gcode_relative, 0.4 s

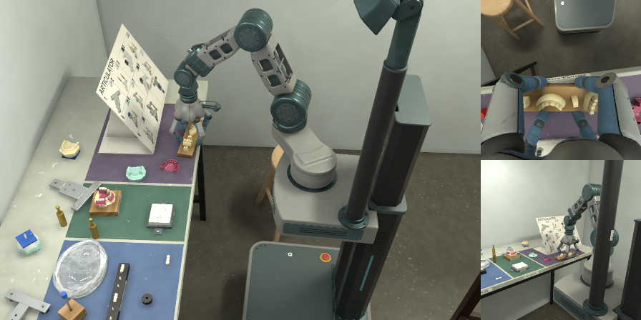R 483 -206 21, 0 0 -100, 75 66 0, 72, tips 0 -47 156, 46 0 157, 0 45 157, -44 0 157. Base. Camera 191 1115 1221, 6 -71 -70, -99 -10 2

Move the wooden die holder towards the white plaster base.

G91 G1 X0.1 Y-0.1 Z-4.8 A0.0 B0.0 C0.0 S57.8
